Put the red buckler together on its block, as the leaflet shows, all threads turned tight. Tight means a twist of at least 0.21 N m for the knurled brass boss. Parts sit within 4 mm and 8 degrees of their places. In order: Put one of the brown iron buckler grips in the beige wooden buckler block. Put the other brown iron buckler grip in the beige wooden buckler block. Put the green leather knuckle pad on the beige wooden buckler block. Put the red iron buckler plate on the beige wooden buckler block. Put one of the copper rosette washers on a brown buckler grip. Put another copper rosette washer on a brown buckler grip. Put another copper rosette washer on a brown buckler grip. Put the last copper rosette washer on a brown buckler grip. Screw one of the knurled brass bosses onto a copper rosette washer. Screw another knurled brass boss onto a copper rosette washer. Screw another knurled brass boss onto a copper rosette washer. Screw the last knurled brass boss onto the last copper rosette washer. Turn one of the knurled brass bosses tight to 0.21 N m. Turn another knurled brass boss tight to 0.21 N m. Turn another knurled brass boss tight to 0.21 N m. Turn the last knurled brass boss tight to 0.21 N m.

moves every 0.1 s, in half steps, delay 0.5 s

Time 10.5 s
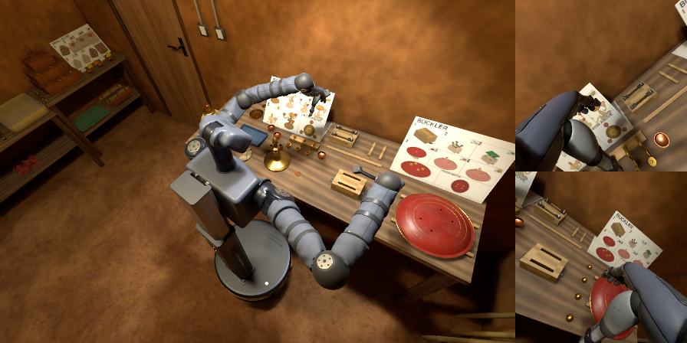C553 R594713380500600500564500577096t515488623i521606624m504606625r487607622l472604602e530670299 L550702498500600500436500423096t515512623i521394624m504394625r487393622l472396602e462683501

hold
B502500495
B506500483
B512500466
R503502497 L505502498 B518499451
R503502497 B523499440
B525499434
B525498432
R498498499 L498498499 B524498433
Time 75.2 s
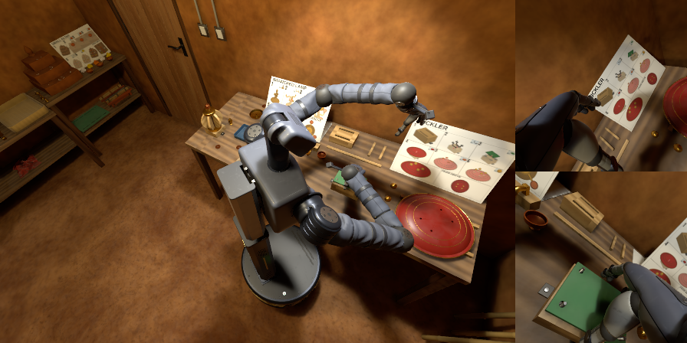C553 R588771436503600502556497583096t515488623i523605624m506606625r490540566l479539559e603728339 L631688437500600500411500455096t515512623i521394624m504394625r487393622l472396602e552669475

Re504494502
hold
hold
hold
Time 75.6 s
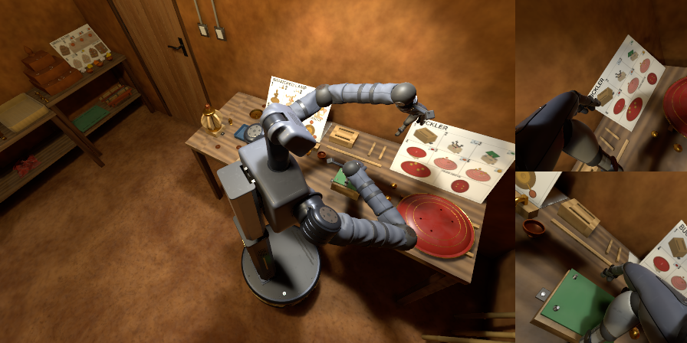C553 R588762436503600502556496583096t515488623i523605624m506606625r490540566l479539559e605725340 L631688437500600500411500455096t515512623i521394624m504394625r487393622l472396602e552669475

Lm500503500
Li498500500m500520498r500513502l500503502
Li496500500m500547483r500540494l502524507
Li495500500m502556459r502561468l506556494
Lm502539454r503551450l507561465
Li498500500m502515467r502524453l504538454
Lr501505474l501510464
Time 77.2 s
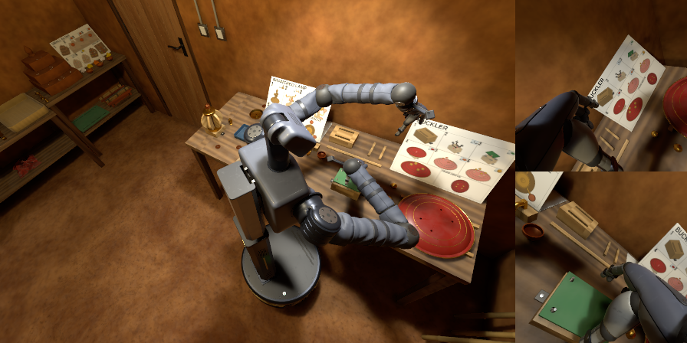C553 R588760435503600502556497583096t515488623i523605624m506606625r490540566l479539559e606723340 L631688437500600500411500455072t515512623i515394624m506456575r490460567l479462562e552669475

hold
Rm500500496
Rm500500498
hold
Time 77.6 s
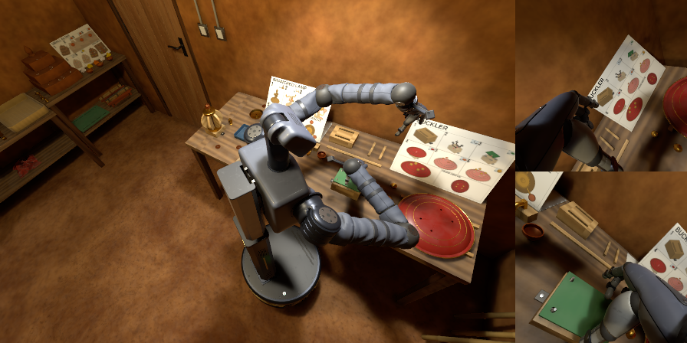C553 R588760435503600502556497583077t515488623i518606624m505554604r490540566l479539559e606723340 L631688437500600500411500455072t515512623i515394624m506456575r490460566l479461560e552669475

hold
hold
R516500483502504501500t500510501i500495501 L506522496496500498500t500495501i500504501
R534502465505506503500i500489502 L513548491493502497500t500488501i500511501
R549506450506508505500t500509501i500492501 L520572485489502495500t500485503i500514503m500500499r500499499l500500499
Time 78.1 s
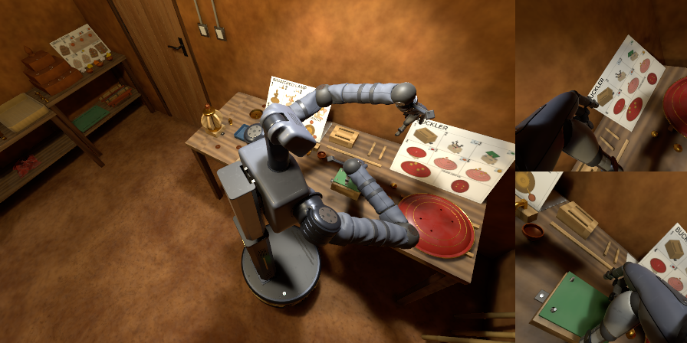C553 R588760436503600502556497583071t515488623i515606624m506544574r490540566l479539559e606723340 L631688437500600500411500455072t515512623i515394624m506456575r490460566l479461560e552669475

R560508442506510507500t500506501i500495501 L524584480487502494500t500497500i500504500l501500500
R568508434507512508500t500515501i500487501m500500498r500500498l500501498 L527594479485504493500t500493501i500508501
R570508429508512506500t499500500i500499500m500500501r500501500l500501500e486476401 L527600479484504492500t501479500i501521500m500500497r500500498l500500498e501564507
R572510425508512506500m500500501r500500501l500500501 L527602479484504492500t500498500i500502500m500500501r500500501l500500501
R574508426507512508500t500493499m500500501r500500501 L529602480484504492500t499507499i499492499r500500501l500500501
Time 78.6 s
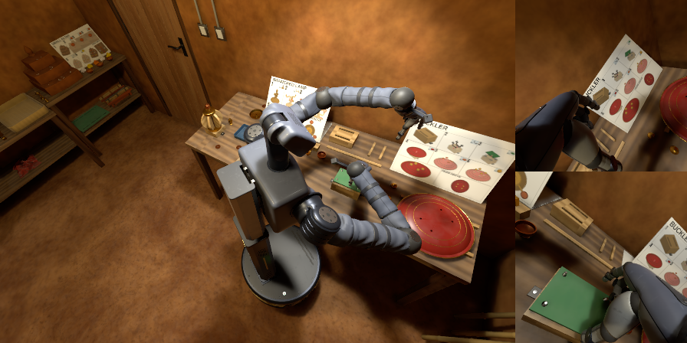C553 R592760431502600504558495581058t515497624i515597625m506544574r490540566l479539559e606722335 L633694436502600497410500456059t515504624i516403625m506456575r490460566l479461559e552672476

R574510426507512508500 L529602480484504492500t499513499
R575510427507512508500 L529602480484502492500
R574510426507514508500 L529602480484502492500e495562487
R574508426510514507500 L528602478484504492500e495558482
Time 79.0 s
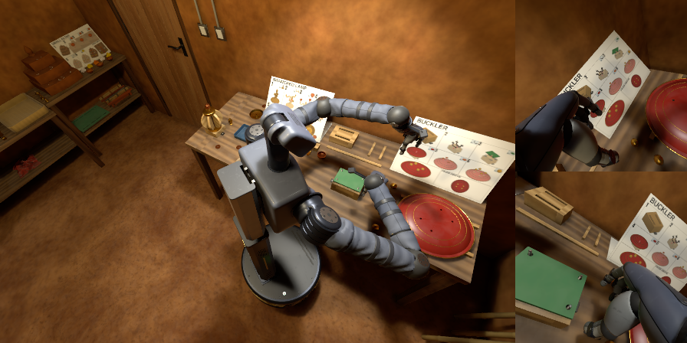C553 R607762416498599510565494575047t515504625i515590626m506544574r490541565l479540559e604720315 L639715431506599485409499458036t516489626i516419627m506456572r490460565l479461558e553686477

R572508425510512507500 L527602479484504491500e497558479
R574508426508512506500 L529602480486502491500
R575508429507514508500 L526592481485502493500
R573508428507514508500 L523578484487502494500
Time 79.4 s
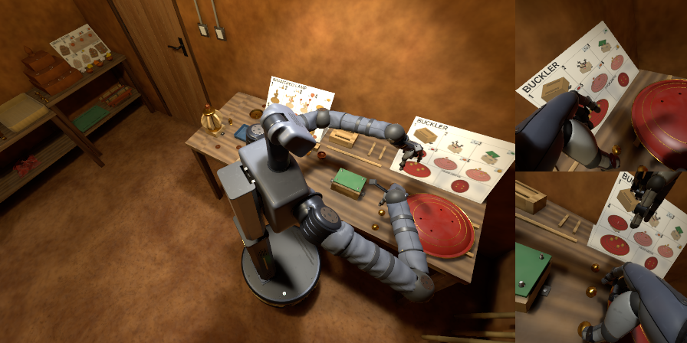C553 R623764401493598516572494569054t515500624i515595626m506544574r490540566l479539560e598714298 L646737426510596473408499460054t515500625i515406626m506456575r490460566l479461560e553701476

R574508426508512506500 L517562488490502493500e500522476
R572508425508512506500 L512546492494502495500e503504484
R572510425507512508500 L508524497e502500490
R573510428507512508500 Le502500496
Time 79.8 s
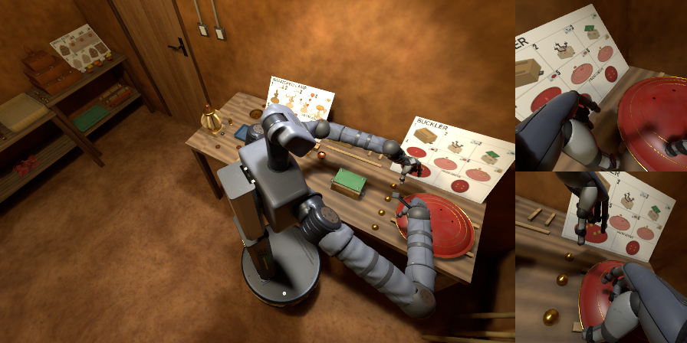C553 R639766385490597523579494561054t515500624i515595626m506544574r490540566l479539560e592708287 L652759421514592463407499463054t515501625i515406626m506456575r490460566l479461560e552713471

R573510428508514506500
R571508427508514506500
R571508427507512508500
R569510431506512507500
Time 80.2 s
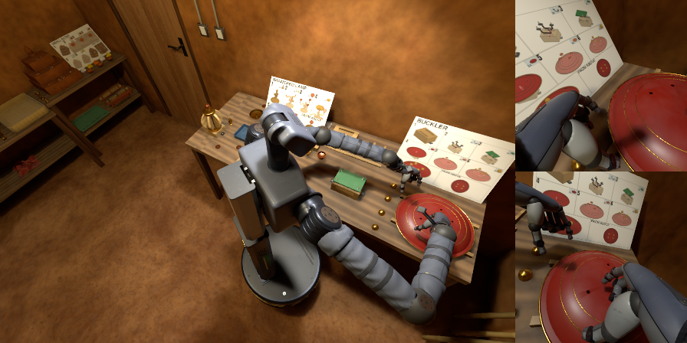C553 R655767369487594530585495553054t515500624i515595626m506544574r490540566l479539560e589705283 L656771418516589456406500465054t515501625i515406626m506456575r490460566l479461560e552719465

R563510439506510505500e521514532
R556506446505510504500
R542502456503508503500
R530504468504506502500
